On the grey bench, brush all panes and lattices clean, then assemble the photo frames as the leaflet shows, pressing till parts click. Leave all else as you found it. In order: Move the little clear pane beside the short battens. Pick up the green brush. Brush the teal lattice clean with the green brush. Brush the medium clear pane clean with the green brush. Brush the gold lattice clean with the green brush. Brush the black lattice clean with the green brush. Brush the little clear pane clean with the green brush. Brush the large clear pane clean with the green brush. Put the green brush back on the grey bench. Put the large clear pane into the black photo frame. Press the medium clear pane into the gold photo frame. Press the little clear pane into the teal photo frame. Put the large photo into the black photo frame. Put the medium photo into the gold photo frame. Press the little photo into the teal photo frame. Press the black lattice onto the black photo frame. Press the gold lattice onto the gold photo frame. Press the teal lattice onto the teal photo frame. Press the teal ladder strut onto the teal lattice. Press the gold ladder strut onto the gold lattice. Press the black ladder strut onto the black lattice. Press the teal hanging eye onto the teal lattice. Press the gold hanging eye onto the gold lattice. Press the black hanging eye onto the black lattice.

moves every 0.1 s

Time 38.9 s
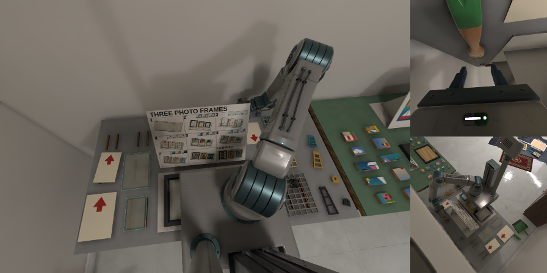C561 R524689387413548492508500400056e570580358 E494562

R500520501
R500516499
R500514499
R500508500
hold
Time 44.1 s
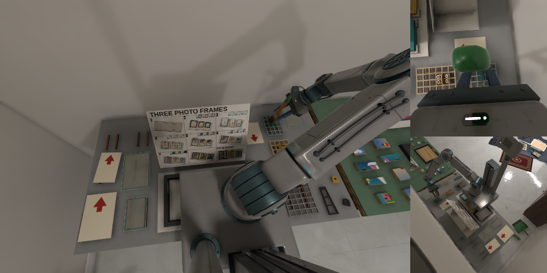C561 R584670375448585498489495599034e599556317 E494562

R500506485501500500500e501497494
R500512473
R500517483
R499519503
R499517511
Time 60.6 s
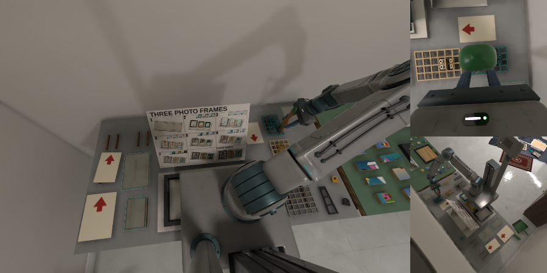C561 R596678370456590502488492599035e602558314 E494562

R495506537
R496502542
R496501542e492516527
R495501543e490515526
R495497541
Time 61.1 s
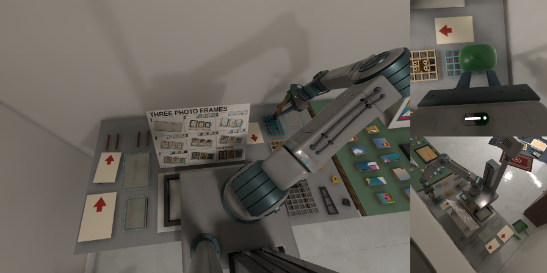C561 R594679390455590501488493599035e599566327 E494562

R496493533
R499484507
R500478480
R494481465500500503500
R484490463499500505500
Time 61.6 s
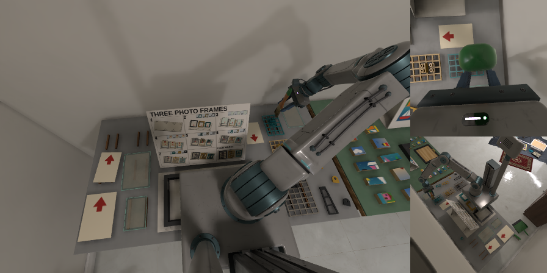C561 R592671388455589501488492599035e597561325 E494562

R478496465499500506500
R478496467499500506500
R486497478
R495499492
hold
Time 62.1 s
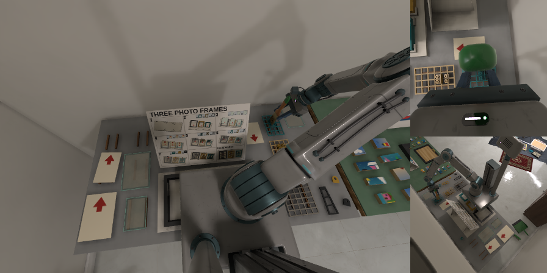C561 R584670375449586500489493599035e598555317 E494562

R500500500500500501500
hold
R500500500
hold
hold
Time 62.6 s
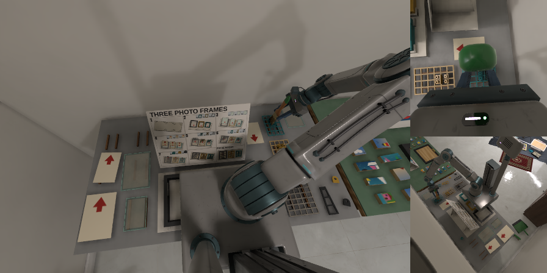C561 R584670375448585500489493599035e599556317 E494562

R524497510504500501500
R548496520508500501500
R561499524510500502500
R558504523510501501500
R550509521509501501500
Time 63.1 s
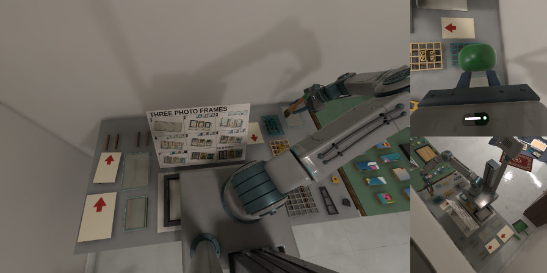C561 R605670384446583511489481597035e607567315 E494562

R542511518508501501500
R525508511
R509503504
hold
hold
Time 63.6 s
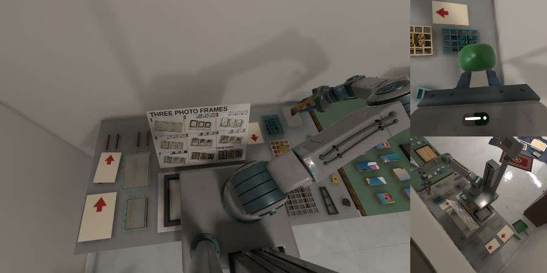C561 R617673389445582517490474596035e611577316 E494562

hold
hold
hold
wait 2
R502503484
R504507469501500499500
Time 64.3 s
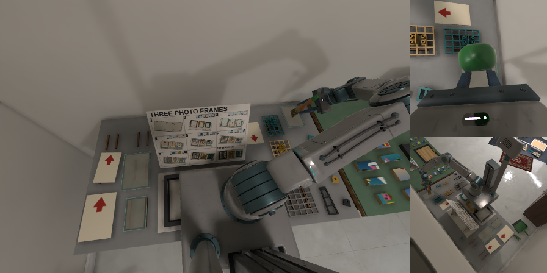C561 R617674385445582517490474596035e612576314 E494562

R505510469501500499500
R503512482
R500516498
R499516507
R499513508
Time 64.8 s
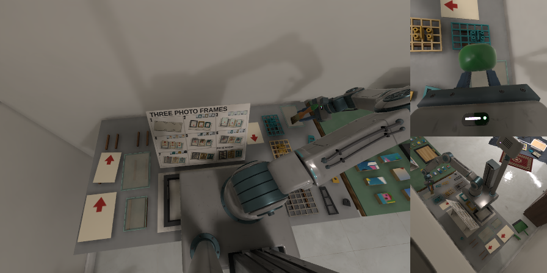C561 R618681381446582517490473596035e614577311 E494562

R499509506
R500505503
hold
hold
hold
hold
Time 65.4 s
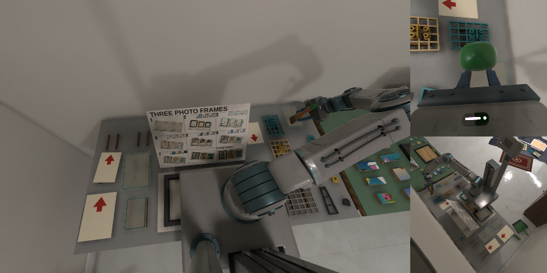C561 R618682382445582517490474596035e614580313 E494562

R499502514
R497501529
R494501543
R494501549
R494501546
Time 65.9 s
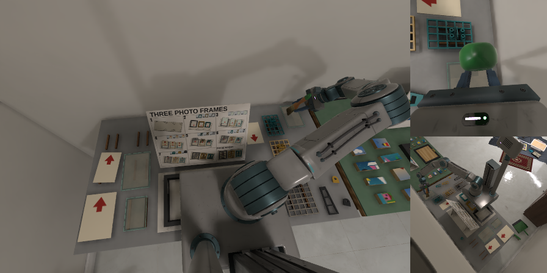C561 R617681396446582517490473596035e611586322 E494562

R495501536
R498501508
R502501481
R506501459
R507501451e511475469
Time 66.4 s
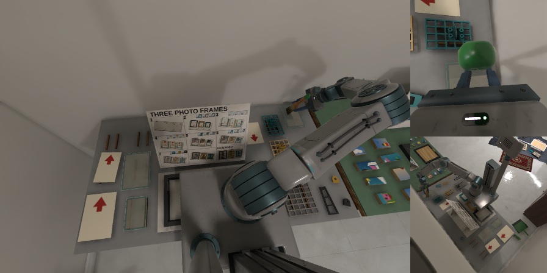C561 R617682394446582518490473596035e611586322 E494562

R505501454
R503501464
R500501491
R498501519
R495501542
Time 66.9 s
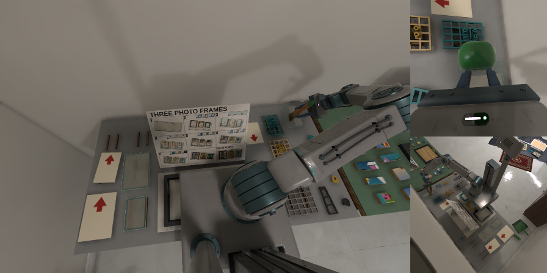C561 R617682389446582517490473596035e613581316 E494562

R494501550
R494501546
R495501536
R498501509
R502501482
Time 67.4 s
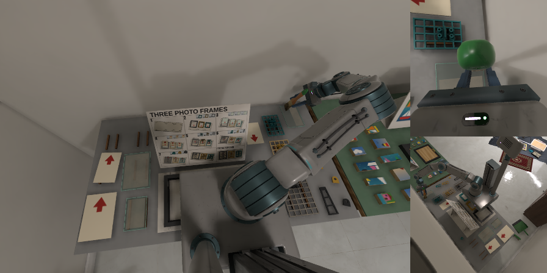C561 R616682403446582517490473596035e608590328 E494562

R505501459
R506501451
R505501454
R504500462
R502497478
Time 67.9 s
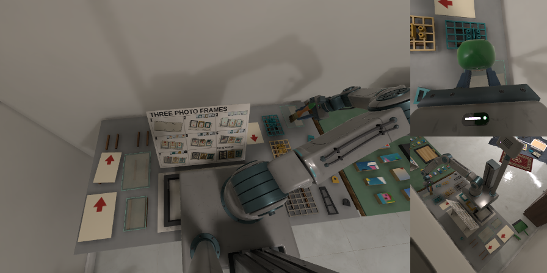C561 R618682382446582518490473596035e614580314 E494562

R504494492500499499500
R518495501500499494500
R533499504501500490500
R527503503501500492500
R511506504
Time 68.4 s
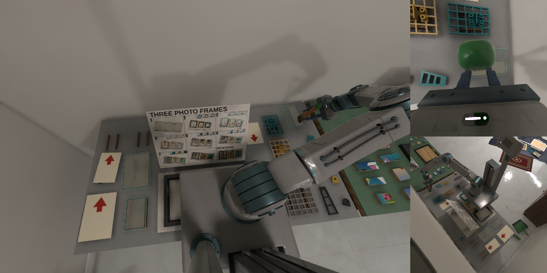C561 R627681383454587518487473595035e613579313 E494562

R499504514500500499500
R496502528
R494501541
R494501548
R494501546
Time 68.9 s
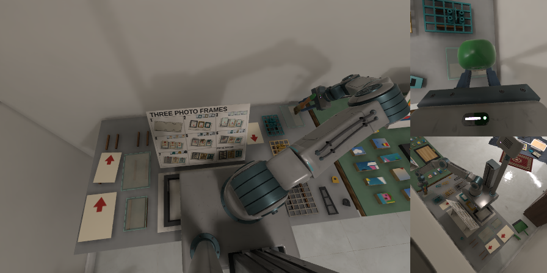C561 R626682398454587518487473595035e610587324 E494562

R495501535
R499501508
R502501480
R505501459
R506501450
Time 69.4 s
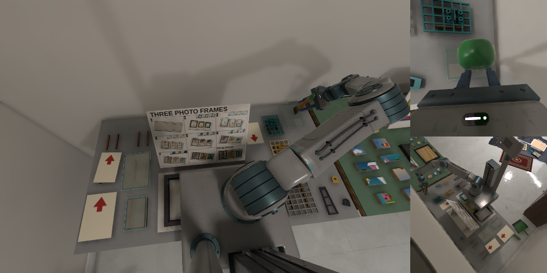C561 R626682398455587519487473595035e610587324 E494562

R506501454
R504501465
R501501492
R497501519
R494501541
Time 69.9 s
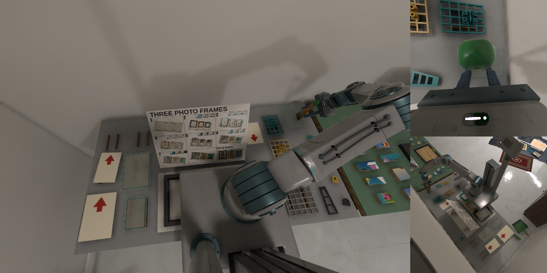C561 R627682388454587518487473595035e613582317 E494562

R494501550
R494501547
R495501537
R498501510
R502501482
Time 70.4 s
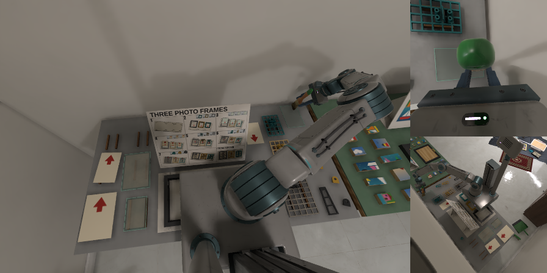C561 R625682405454587518486473595035e608592329 E494562

R505501460
R506501451
R505501454
R504500463
R502497479
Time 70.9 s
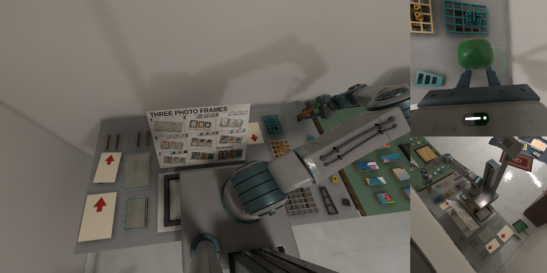C561 R628682383455587519487473595035e613580314 E494562

R499493493
R489488507499500503500
R480484515499500506500e492494510
R474483519499500507500e492495512
R474484518500500507500
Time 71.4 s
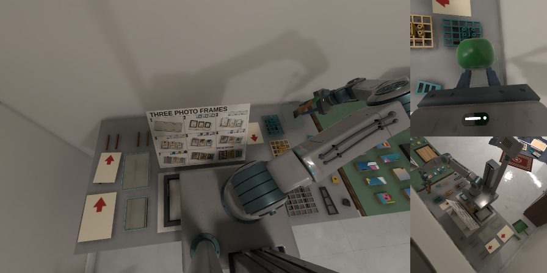C561 R619675388448584517489473596035e611577316 E494562

R484490511500500505500
R494496504
hold
hold
hold
R489493477498500499500
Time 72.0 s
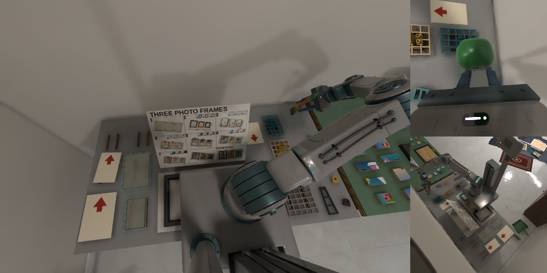C561 R617673390446582517490473596035e611577317 E494562

R478486454495500499500
R472483440494500499500
R471488440493499500500
R471494441493499500500
R471497440493499500500
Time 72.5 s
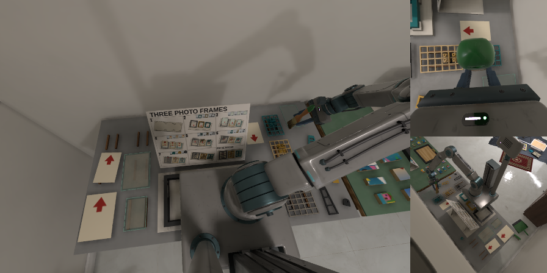C561 R605668366447584510489481598035e606556302 E494562

R472500440494500500500
R473504443494500500500
R476506450494499499500
R480507459495499499500
R488504476
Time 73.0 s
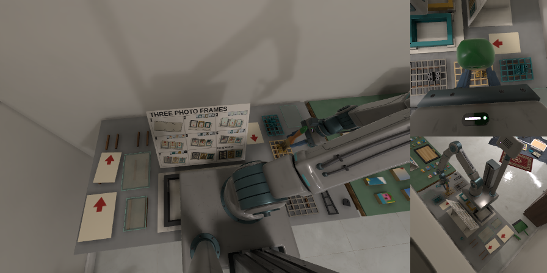C561 R591670336448586501488492599035e601546293 E494562

R496502491
hold
R500500501
hold
hold
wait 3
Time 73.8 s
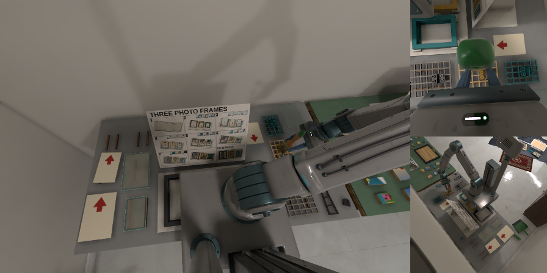C561 R590670334448586500488493599035e600545292 E494562

R500504480
R499510465499500501500
R499516475
R498520498499500500500
R498518511
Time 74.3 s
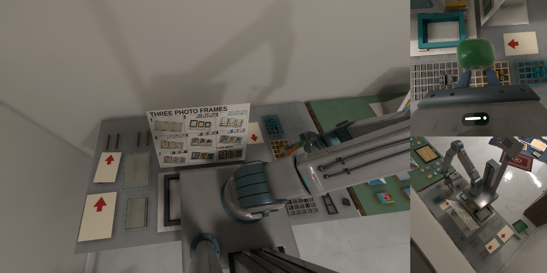C561 R589676326448585499489494599035e604548289 E494562

R499512509
R500506503
R500502501
hold
hold
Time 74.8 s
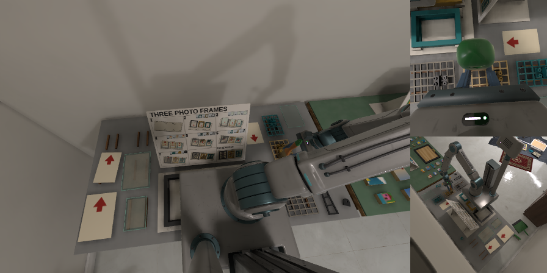C561 R589679328448585498488495599035e605551292 E494562

hold
R501499499e497497500
R501496496
R502495485
R502497479
R500502495
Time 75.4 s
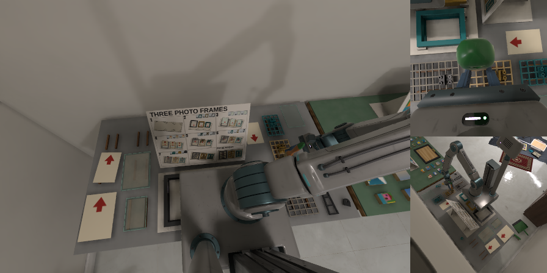C561 R590678323448585499489494599035e604548289 E494562

R498506521
R496505541
R495502548
R494502550
R494501549
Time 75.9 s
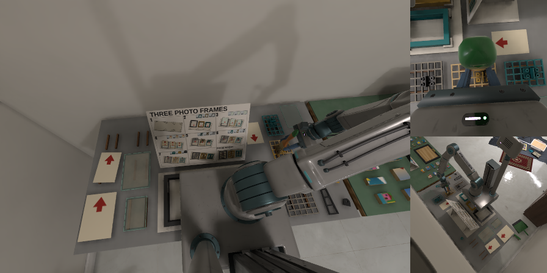C561 R588679341448585498488495599035e604553300 E494562

R494498546
R495495535
R500494499
R504494464
R507496444
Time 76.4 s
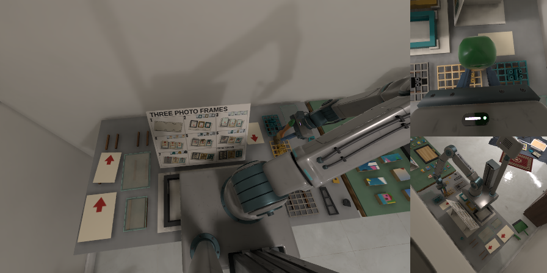C561 R587677347448585499488494599035e603553302 E494562

R507498441e500487467
R506502443e500489470
R505503449
R502506480
R498507515
